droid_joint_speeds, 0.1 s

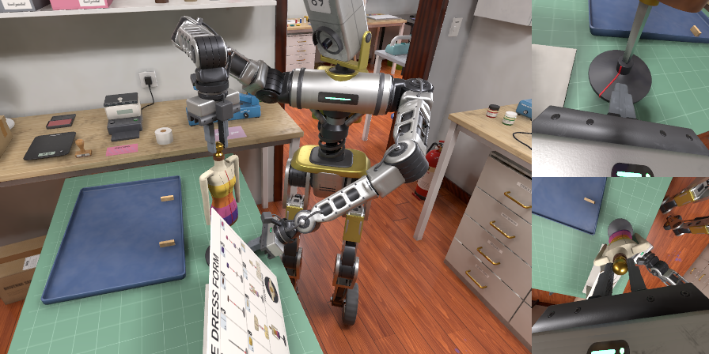R joints 141 41 -128 88 -54 93 155, 449 -256 372, 0 0 -100, -87 50 0, 25. L joints 80 -5 -127 70 48 4 -137, 441 -206 30, 14 -82 -56, -99 -17 0, 0. Torso joints 467. Base. Camera 1099 15 751, -81 -19 -56, -23 97 0

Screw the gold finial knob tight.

[0.00, 0.00, 0.00, 0.00, 0.00, 0.00, 0.00, 0.84, 0.00, 0.01, 0.01, 0.01, -0.01, -0.01, -0.01, 1.00, 0.000, 0.000, 0.000, 0.00]
